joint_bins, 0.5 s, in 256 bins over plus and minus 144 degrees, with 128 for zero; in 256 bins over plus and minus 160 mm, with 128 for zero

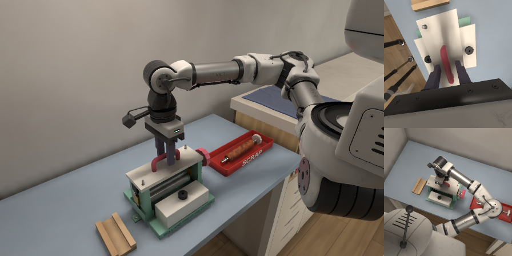R joints 53 100 -81 124 -76 92 -17, 621 70 163, 0 -1 -100, 100 -1 0, 36. Torso joints 658. Base. Camera 182 360 555, 65 -57 -50, -66 -75 0

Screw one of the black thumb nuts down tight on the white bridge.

128 133 132 123 134 130 140 97 128 128 128 128
